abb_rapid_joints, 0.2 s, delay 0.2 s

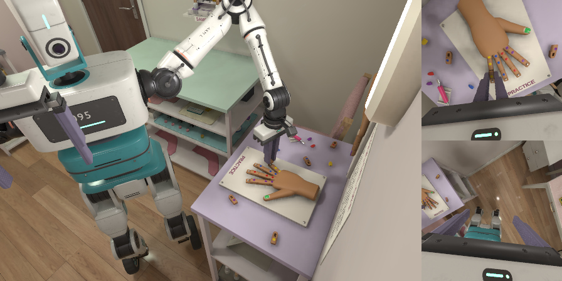R joints 151 9 -114 75 -30 99 -122, 372 -26 422, 0 0 -100, 0 -100 0, 128. L joints 19 126 -59 120 109 -46 12, 223 531 50, 0 0 -100, 24 -97 0, 15. Torso joints 378. Base. Camera 751 183 739, -70 18 -69, 32 94 -9
T_ROB_R: MoveAbsJ [151.0,8.6,-113.6,75.2,-30.2,98.5,-122.1], vmax, fine, tool0;
T_ROB_R: g_MoveTo 128.0;
T_ROB_L: MoveAbsJ [19.4,125.8,-59.1,120.1,108.7,-45.6,11.6], vmax, fine, tool0;
T_ROB_L: g_MoveTo 14.7;
Set_torso [378.1];
Set_base [0.0,0.0,0.0];

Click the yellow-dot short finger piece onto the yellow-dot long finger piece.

T_ROB_R: MoveAbsJ [151.0,8.7,-113.6,75.3,-30.2,98.5,-122.1], vmax, fine, tool0;
T_ROB_L: MoveAbsJ [18.4,124.3,-59.6,119.7,107.1,-44.4,12.6], vmax, fine, tool0;
T_ROB_L: g_MoveTo 0.0;
Set_base [0.2,-0.1,0.0];
